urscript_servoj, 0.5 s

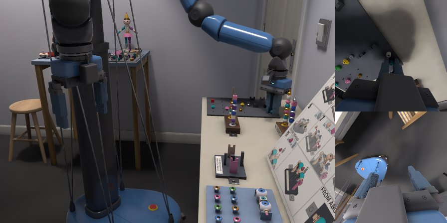R joints 34 2 113 0 -114 -34, 373 -410 167, 0 0 -100, 0 -100 0, 94. L joints 5 26 51 0 -78 71, 574 256 19, 0 0 -100, 97 -25 0, 15. Torso joints 842. Base. Camera 887 -777 403, -57 74 -36, 80 61 -1
servoj([0.5864, 0.0262, 1.9675, -0.0002, -1.9939, -0.5864]) # right
rq_move(0) # right
servoj([0.0830, 0.4614, 0.8907, 0.0010, -1.3553, 1.2320]) # left
rq_move(215) # left
set_torso([0.842])
set_base([0.000, 0.000, 0.0000])

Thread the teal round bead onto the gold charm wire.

servoj([0.5874, 0.0257, 1.9684, 0.0002, -1.9940, -0.5873]) # right
servoj([0.0765, 0.4297, 1.0073, 0.0010, -1.4395, 1.2386]) # left
rq_move(255) # left
set_base([0.000, 0.000, -0.0001])
